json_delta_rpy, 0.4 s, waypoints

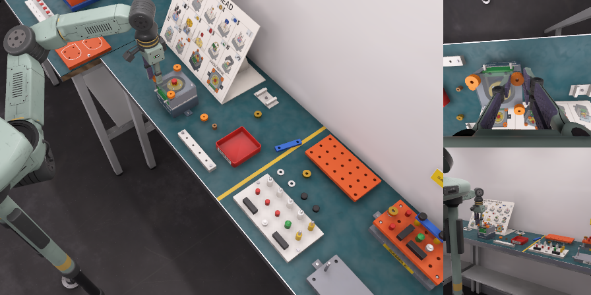R 701 -29 119, 0 0 -100, 38 93 0, 23. Base. Camera 48 -783 1144, 44 34 -83, 58 -82 -3

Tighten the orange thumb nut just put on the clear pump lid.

{"arm": {"position": {"x": -0.8, "y": -0.3, "z": 0.0}, "rotation": {"roll": 0.4, "pitch": 0.2, "yaw": -0.1}, "grip": 0.32}, "base": {"forward": -0.1, "left": -0.1, "turn_left": 0.0}}
